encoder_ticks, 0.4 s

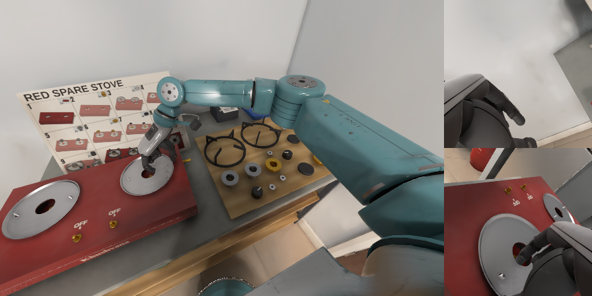R joints 101 15 -91 76 115 -64 -49, 516 28 908, 2 -4 -100, -24 97 -4, 32, tips 16 15 124, 16 79 125, 7 45 63. L joints 133 80 -110 94 76 -69 34, 543 513 1007, 0 0 -100, -95 -31 0, 10, tips 15 -29 124, 16 -65 125, 6 -43 74. Torso joints 219. Base. Head -23 46. Camera 180 -31 1274, 64 -27 -72, -39 -92 0
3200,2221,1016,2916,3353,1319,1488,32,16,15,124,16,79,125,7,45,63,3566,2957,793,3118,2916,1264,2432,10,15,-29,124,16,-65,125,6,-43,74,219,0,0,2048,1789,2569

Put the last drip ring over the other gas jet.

3198,2222,1016,2916,3353,1320,1487,35,16,12,124,16,80,125,7,45,63,3566,2957,793,3118,2917,1264,2432,11,15,-29,124,16,-66,125,6,-43,74,219,0,0,2048,1790,2569
